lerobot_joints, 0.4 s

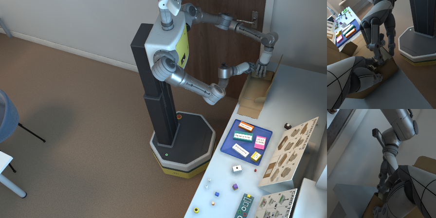R joints 45 -6 -103 59 -42 -57 125, 496 302 847, 48 40 -78, 72 33 61, 19, tips 15 30 133, 16 82 136, 7 47 76, -11 45 67. L joints 28 44 -32 83 76 -82 -80, 572 358 834, 5 21 -98, 22 95 21, 29, tips 25 -84 120, 32 -126 126, 6 -132 135, -21 -126 128. Torso joints 863. Base. Camera 620 -1324 2587, -29 54 -79, 94 29 -15
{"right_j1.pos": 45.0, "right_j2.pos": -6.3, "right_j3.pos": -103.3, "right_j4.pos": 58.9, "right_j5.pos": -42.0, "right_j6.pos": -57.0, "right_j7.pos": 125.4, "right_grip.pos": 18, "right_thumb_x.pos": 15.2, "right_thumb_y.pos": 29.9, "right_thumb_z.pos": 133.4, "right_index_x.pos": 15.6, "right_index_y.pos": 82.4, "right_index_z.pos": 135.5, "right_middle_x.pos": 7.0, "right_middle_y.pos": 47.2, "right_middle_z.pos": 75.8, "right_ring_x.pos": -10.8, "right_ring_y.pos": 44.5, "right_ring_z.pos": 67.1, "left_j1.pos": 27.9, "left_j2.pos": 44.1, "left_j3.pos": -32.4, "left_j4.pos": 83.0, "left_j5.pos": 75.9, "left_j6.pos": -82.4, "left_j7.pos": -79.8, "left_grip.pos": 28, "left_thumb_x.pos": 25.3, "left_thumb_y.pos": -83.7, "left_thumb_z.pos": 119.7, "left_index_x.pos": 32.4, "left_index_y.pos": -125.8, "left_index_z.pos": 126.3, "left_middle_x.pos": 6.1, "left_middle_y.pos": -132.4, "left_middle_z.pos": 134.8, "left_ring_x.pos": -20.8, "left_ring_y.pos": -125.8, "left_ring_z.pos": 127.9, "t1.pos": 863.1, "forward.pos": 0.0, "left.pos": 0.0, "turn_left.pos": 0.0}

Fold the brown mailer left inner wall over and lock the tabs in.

{"right_j1.pos": 44.9, "right_j2.pos": -6.7, "right_j3.pos": -103.2, "right_j4.pos": 57.5, "right_j5.pos": -40.3, "right_j6.pos": -55.5, "right_j7.pos": 125.0, "right_grip.pos": 4, "right_thumb_x.pos": 14.7, "right_thumb_y.pos": 30.5, "right_thumb_z.pos": 132.5, "right_index_x.pos": 16.9, "right_index_y.pos": 68.0, "right_index_z.pos": 133.7, "right_middle_x.pos": 7.1, "right_middle_y.pos": 47.3, "right_middle_z.pos": 75.2, "right_ring_x.pos": -10.8, "right_ring_y.pos": 44.5, "right_ring_z.pos": 66.7, "left_j1.pos": 28.9, "left_j2.pos": 43.4, "left_j3.pos": -30.3, "left_j4.pos": 76.9, "left_j5.pos": 80.7, "left_j6.pos": -82.7, "left_j7.pos": -84.6, "left_grip.pos": 26, "left_thumb_x.pos": 26.3, "left_thumb_y.pos": -89.9, "left_thumb_z.pos": 114.4, "left_index_x.pos": 32.6, "left_index_y.pos": -129.6, "left_index_z.pos": 125.1, "left_middle_x.pos": 6.0, "left_middle_y.pos": -136.7, "left_middle_z.pos": 132.4, "left_ring_x.pos": -20.8, "left_ring_y.pos": -128.8, "left_ring_z.pos": 126.9, "t1.pos": 862.3, "forward.pos": 0.0, "left.pos": 0.0, "turn_left.pos": 0.0}
